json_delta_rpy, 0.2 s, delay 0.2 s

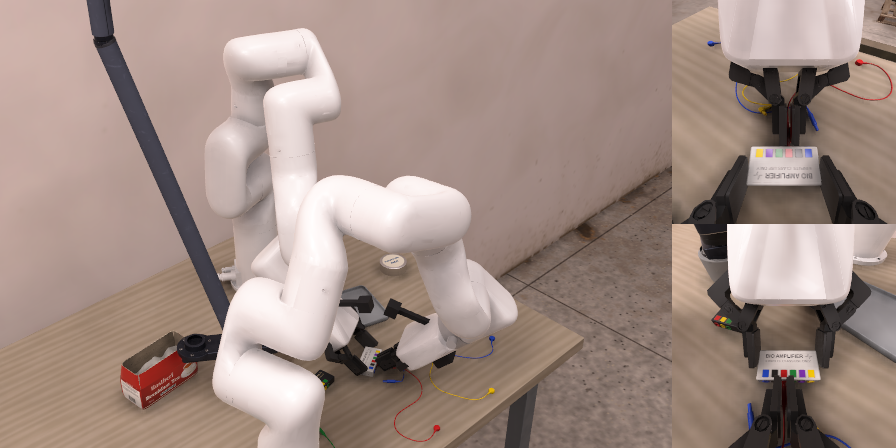R 289 -10 31, -68 33 -65, 44 90 0, 5. L 239 20 26, 64 -31 -70, -44 -90 0, 69. Camera -12 -1328 1215, 12 83 -54, 99 -15 -1

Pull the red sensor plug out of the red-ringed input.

{"right": {"position": {"x": 9.0, "y": -4.7, "z": -1.4}, "grip": 0.00}, "left": {"grip": 0.67}}
